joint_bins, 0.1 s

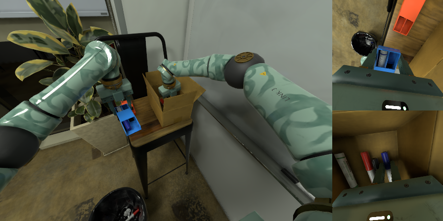R joints 116 20 -120 58 -106 85 2, 704 -241 798, 14 -18 -97, 15 -97 20, 17. L joints 97 3 -60 66 121 -143 -56, 618 24 886, 3 0 -100, 21 -98 0, 55. Torso joints 168. Base. Head -21 43. Camera 225 -28 1204, 69 -26 -68, -35 -94 0

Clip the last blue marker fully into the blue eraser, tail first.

130 127 126 130 126 130 131 63 128 129 128 129 129 128 129 103 128 128 128 128 128 128
